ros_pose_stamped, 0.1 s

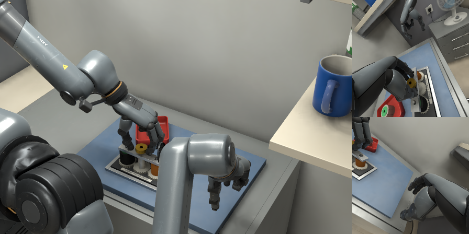R 432 -340 116, 1 0 -100, 100 -6 1, 60, tips 17 9 124, 27 85 125, 6 85 125, -13 40 67. L 493 -94 106, 0 0 -100, -28 96 0, 31, tips 17 -23 124, 26 -71 125, 6 -71 124, -13 -40 67. Camera -315 -601 885, 72 37 -59, 46 -89 1
right_pose: {position: {x: 0.4324, y: -0.3395, z: 0.1161}, orientation: {x: 0.729, y: 0.685, z: 0.004, w: 0.003}}
right_gripper: {position: 0.0596}
right_thumb: {thumb_x: 0.0168, thumb_y: 0.0086, thumb_z: 0.1237}
right_index: {index_x: 0.0270, index_y: 0.0847, index_z: 0.1249}
right_middle: {middle_x: 0.0056, middle_y: 0.0848, middle_z: 0.1247}
right_ring: {ring_x: -0.0131, ring_y: 0.0400, ring_z: 0.0665}
left_pose: {position: {x: 0.4932, y: -0.0944, z: 0.1059}, orientation: {x: 0.143, y: -0.990, z: 0.000, w: 0.002}}
left_gripper: {position: 0.0311}
left_thumb: {thumb_x: 0.0168, thumb_y: -0.0230, thumb_z: 0.1235}
left_index: {index_x: 0.0257, index_y: -0.0706, index_z: 0.1245}
left_middle: {middle_x: 0.0056, middle_y: -0.0708, middle_z: 0.1244}
left_ring: {ring_x: -0.0131, ring_y: -0.0403, ring_z: 0.0668}

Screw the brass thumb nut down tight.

right_pose: {position: {x: 0.4333, y: -0.3376, z: 0.1168}, orientation: {x: 0.729, y: 0.685, z: 0.004, w: 0.003}}
right_gripper: {position: 0.0598}
right_thumb: {thumb_x: 0.0168, thumb_y: 0.0082, thumb_z: 0.1237}
right_index: {index_x: 0.0274, index_y: 0.0849, index_z: 0.1249}
right_middle: {middle_x: 0.0056, middle_y: 0.0849, middle_z: 0.1248}
right_ring: {ring_x: -0.0133, ring_y: 0.0406, ring_z: 0.0658}
left_pose: {position: {x: 0.4946, y: -0.0916, z: 0.1057}, orientation: {x: 0.238, y: -0.971, z: 0.000, w: 0.003}}
left_thumb: {thumb_x: 0.0169, thumb_y: -0.0224, thumb_z: 0.1235}
left_index: {index_x: 0.0258, index_y: -0.0704, index_z: 0.1245}
left_middle: {middle_x: 0.0056, middle_y: -0.0708, middle_z: 0.1245}
left_ring: {ring_x: -0.0132, ring_y: -0.0403, ring_z: 0.0669}
